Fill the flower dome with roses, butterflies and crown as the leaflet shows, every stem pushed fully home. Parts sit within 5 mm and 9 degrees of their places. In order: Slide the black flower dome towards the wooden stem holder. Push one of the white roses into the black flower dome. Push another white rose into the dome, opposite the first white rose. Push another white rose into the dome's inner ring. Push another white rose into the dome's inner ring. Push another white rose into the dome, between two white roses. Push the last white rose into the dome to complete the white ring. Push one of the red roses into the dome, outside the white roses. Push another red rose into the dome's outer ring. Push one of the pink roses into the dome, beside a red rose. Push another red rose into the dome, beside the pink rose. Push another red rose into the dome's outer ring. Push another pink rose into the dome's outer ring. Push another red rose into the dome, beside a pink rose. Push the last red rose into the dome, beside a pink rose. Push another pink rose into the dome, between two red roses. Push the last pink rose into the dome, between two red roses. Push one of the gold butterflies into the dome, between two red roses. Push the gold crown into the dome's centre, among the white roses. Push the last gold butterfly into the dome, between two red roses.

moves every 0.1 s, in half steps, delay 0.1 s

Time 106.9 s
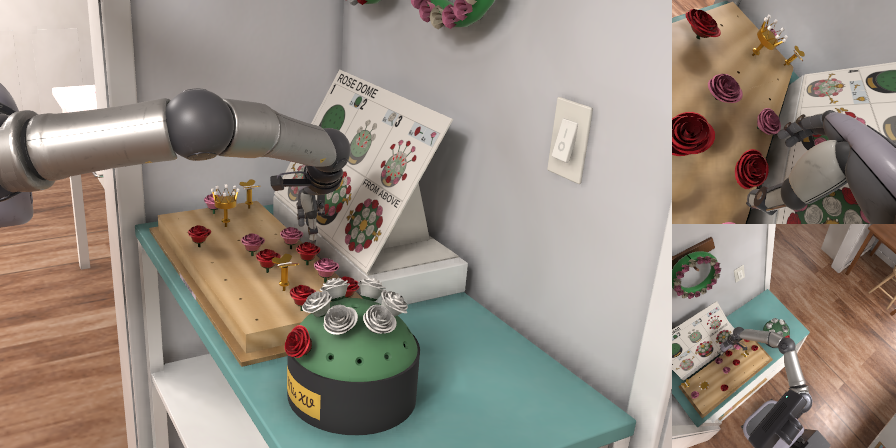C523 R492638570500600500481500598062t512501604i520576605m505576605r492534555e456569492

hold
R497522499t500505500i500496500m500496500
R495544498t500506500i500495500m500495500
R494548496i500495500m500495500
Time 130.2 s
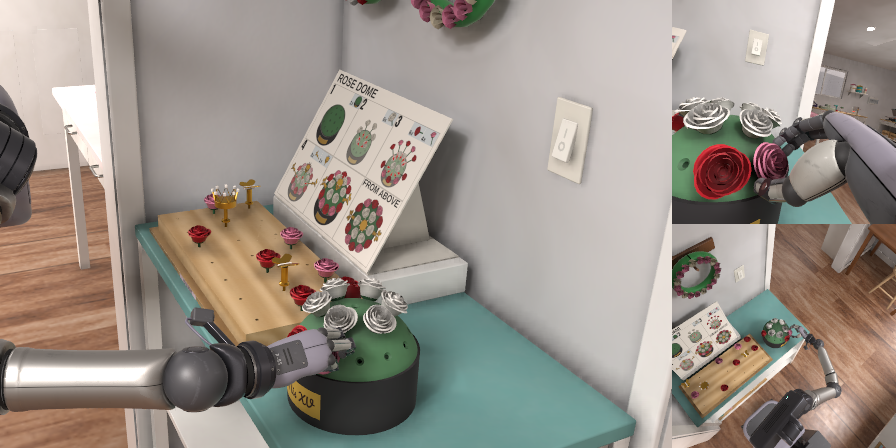C523 R499636463535559573588452497037t512512604i520562605m505562605r492536547e390619434

R500496500t500496500i500504500m500504500
R491480482t500491500i500511500m500512500r500499503
R479460465496498500500i500511500m500512500r500498505
R469432482480496504500r500498506
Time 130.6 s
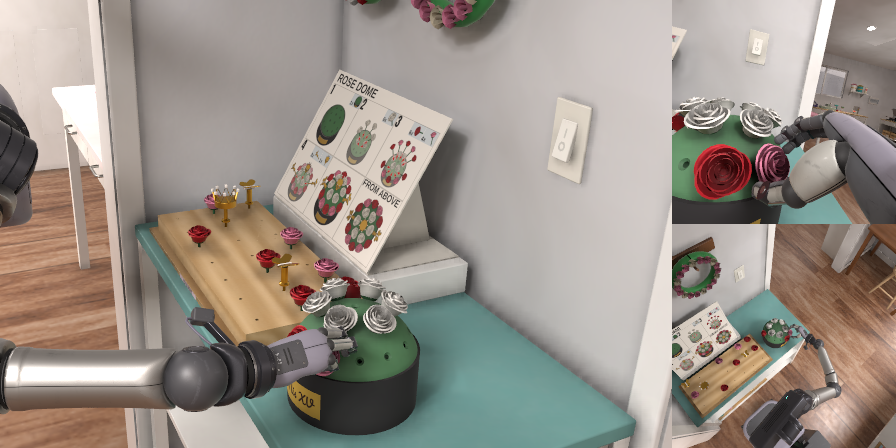C523 R499635462535559573588452497048t512507604i520568605m505568605r492536547e390619434

R466412522463492509500t501498500r500499505
R472416580451490511500e503374454
R483436628450488514500i500501500r500500502e529376465
R491460655451488513500e561390480
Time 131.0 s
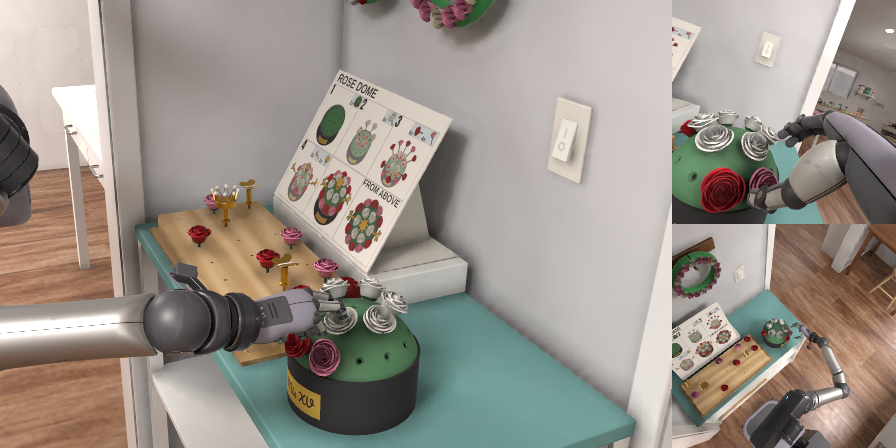C523 R493622464529574561590457509061t512502604i520576605m505576605r492534554e386603427

R494478662456488514500r500500501e589416496
R494492662458488513500e611450513
R495500659458490513500e633466530
R498514656458490513500
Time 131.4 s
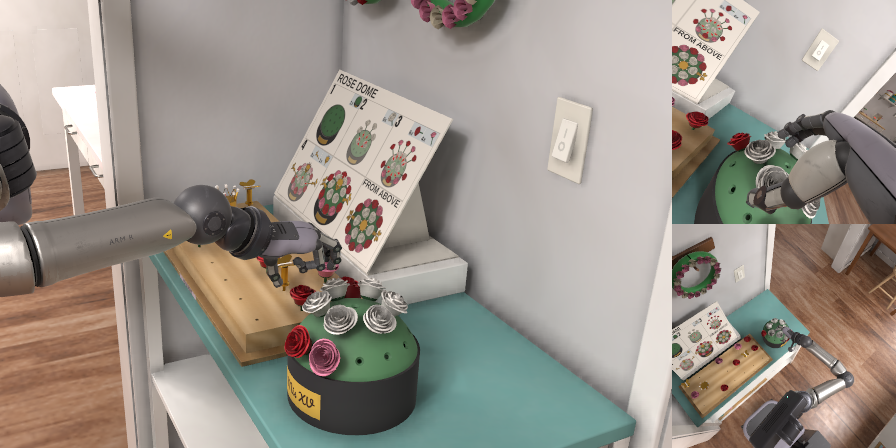C523 R491618491517591539592471528062t513502604i520576605m505577605r492534555e401587425

R499530652458490515500
R498554639459488517500
R499574619461488516500
R497584579470492512500
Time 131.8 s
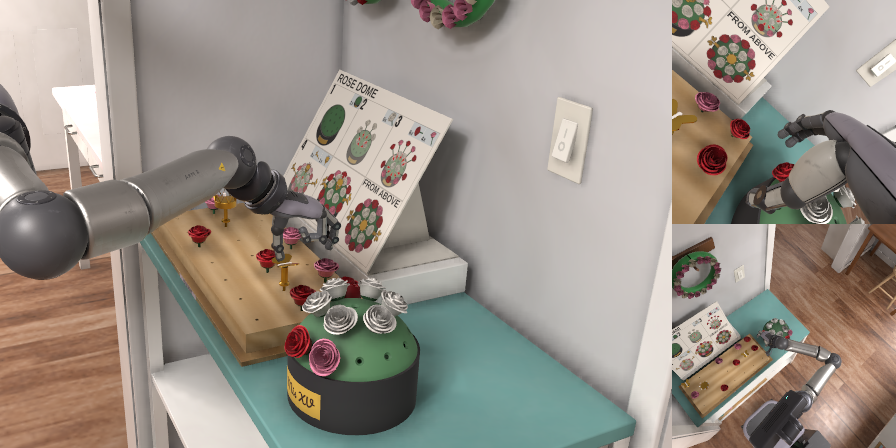C523 R491621514508598518591486538062t513502604i520576605m505577605r492534555e428582437

R498578542481494508500
R495552515
hold
hold
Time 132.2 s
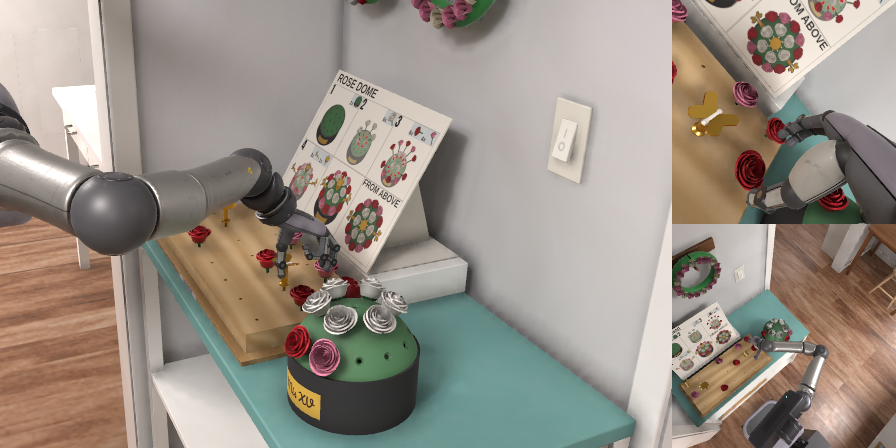C523 R491637527500600500590500544062t513502604i520576605m505577605r492534555e440582448

R499500503
hold
R500504500t500504500i499495500m500496500
R499524498498502501500t500505500i499494500m500495500
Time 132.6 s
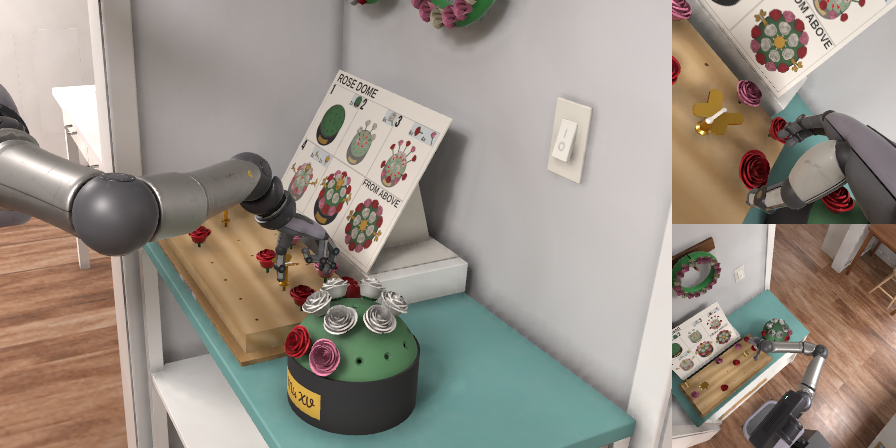C523 R490638527500600500590500544062t513502604i520576605m505576605r492534555e440582448

R499544498t500505500m500495500
R498546501t500505500i500495500m500495500
R498534501t500505500i500495500m500495500
Rt500504500i500495500m500495500
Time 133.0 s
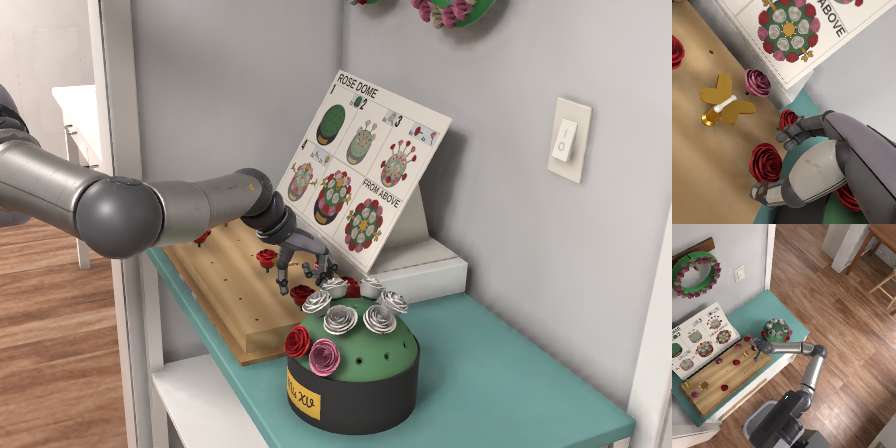C523 R491645527499600500590501544049t513508604i520569605m505570605r492534555e441583449

R496506502t500504500i500495500m500495500
Rt500504500i500495500m501495500
Rt500504500i500495500m501495500
Rt500501500i500498500m500495500
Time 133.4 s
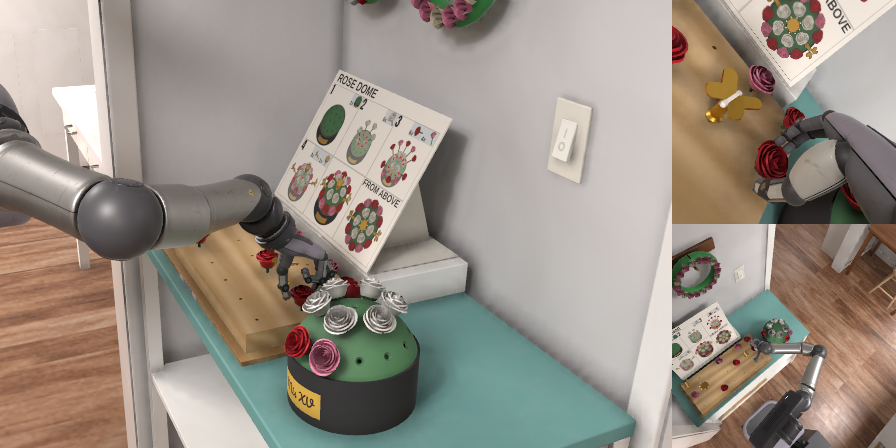C523 R490646527500600500590501544039t513512605i520563605m505564605r492534555e441584449

Rm500499500
Rt500506499i500498499m500498499r500500499
R498496501t500511498i500496499m500497498r500500497
R498486501t501513498i500495499m500495498
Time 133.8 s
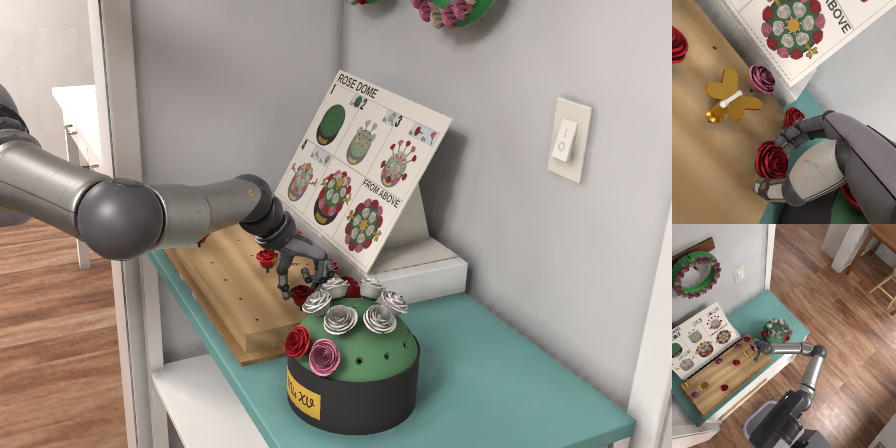C523 R490646527500600500590501544037t513513604i520562605m505562605r492534555e441584449

R498472501t501511499
R499450503t501511499i499494500m500494499r500500498
R499432503r500500498
R499420503i499494499r500500498
